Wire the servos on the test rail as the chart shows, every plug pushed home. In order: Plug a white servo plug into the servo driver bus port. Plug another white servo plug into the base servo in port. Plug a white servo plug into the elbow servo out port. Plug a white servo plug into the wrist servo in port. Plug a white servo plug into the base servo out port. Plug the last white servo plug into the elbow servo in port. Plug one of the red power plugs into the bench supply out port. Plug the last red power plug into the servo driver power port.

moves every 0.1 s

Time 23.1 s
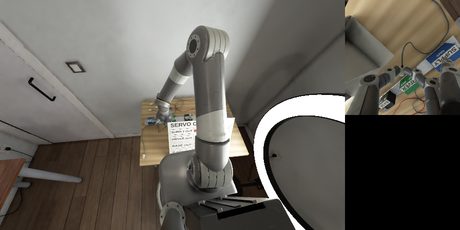C558 R490713361502600498423503564007t500483675i530606671m500513676r470594676e527555342

R519510508500468499500
R518512506500468498500
R517513505500469498500
R516514504500471499500
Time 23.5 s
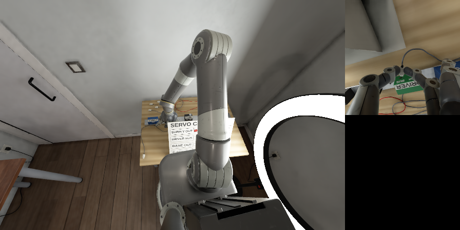C558 R498719363505600499402505520007t500483675i530606671m500513676r470594676e531560345

R514514503501473499500
R510512502501478499500
R506510502501483499500
R504507502501489499500
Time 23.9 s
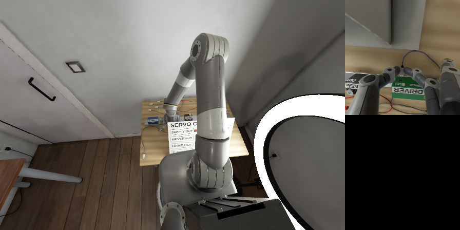C558 R502724365506600502401506489007t500483675i530606671m500513676r470594676e531563348

R503504501501494500500
R501502501e500501501
Re501501501
hold
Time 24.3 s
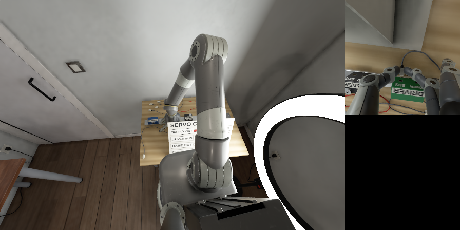C558 R503725365506600503401506486007t500483675i530606671m500513676r470594676e530564348

hold
hold
R500500502500499500500
R500501505501498500500
R500502508501498500500
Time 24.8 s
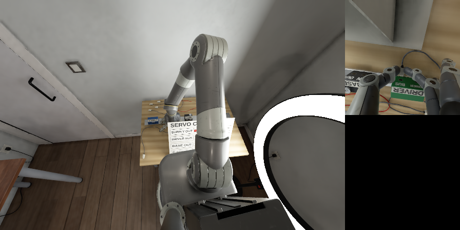C558 R503726366506600504401506484007t500483675i530606671m500513676r470594676e530564349

R500503509
R500502508500499500500
R500501506
hold
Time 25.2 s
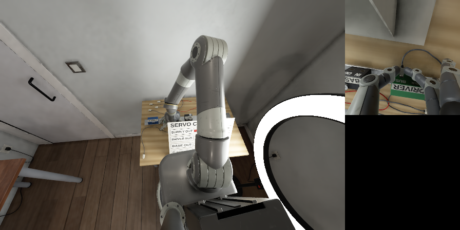C558 R503726369506600504402506483007t500483675i530606671m500513676r470594676e531566350

hold
hold
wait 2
R500500501
R500500502500500499500
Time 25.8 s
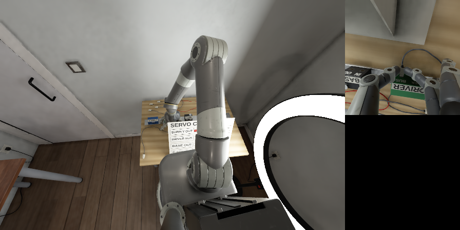C558 R503726370506600504402507483007t500483675i530606671m500513676r470594676e531566350

R499500503501499497500
R498500504501499495500
R498500504
R499500505
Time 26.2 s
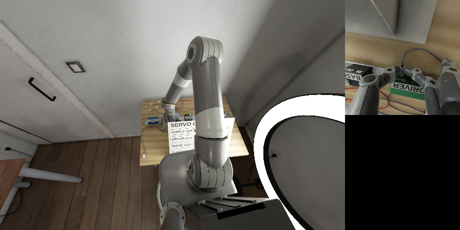C558 R502726371511599505402512482007t500482675i530606671m500513676r470594676e528566350

R501500506499500505500
R502500506499500510500
R501500507
R499500508501500500500
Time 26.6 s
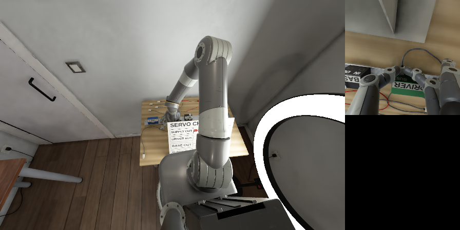C558 R502726372503600503402503482007t500483675i530606671m500513676r470594676e535567351

R498501508501500497500
R498501509501500497500
hold
hold
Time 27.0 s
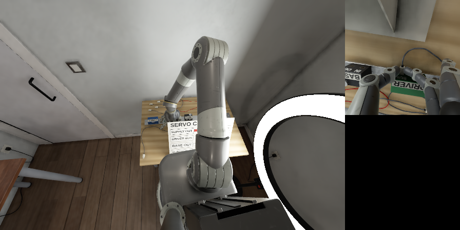C558 R502726373506600503402507482007t500483675i530606671m500513676r470594676e533567351

hold
R500501503
R500501500
R500501498
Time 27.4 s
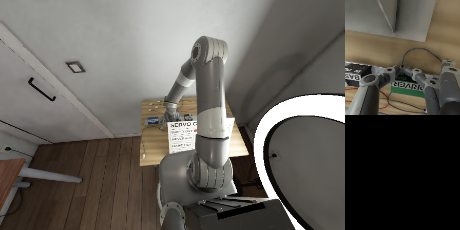C558 R502726372506600504402507482007t500483675i530606671m500513676r470594676e532566350

R501500497
hold
hold
R500501499t500513494i500501499m500481491
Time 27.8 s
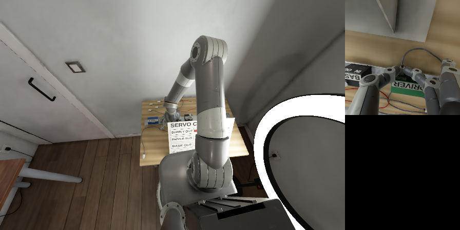C558 R502726371506600504402507482007t500483675i530606671m500513676r470594676e531566350

R500501500t500504498m500493497
R501500500t500499500i500501500m500501500
R501499500t500498500m500502500
R502496500t500498500m500502500
